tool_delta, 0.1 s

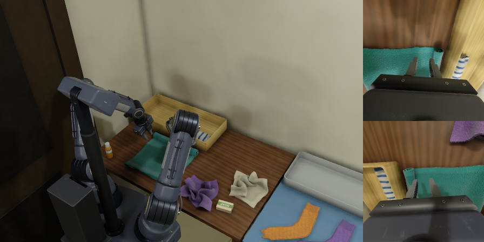R -47 1298 1374, 16 96 22, -55 27 -79, 30. L -244 1299 1510, 14 96 22, 55 -27 79, 30. Base. Camera 1376, -3 63 78, 100 5 0

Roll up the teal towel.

R500524490487499500500 L500476489513500500500 B500500500
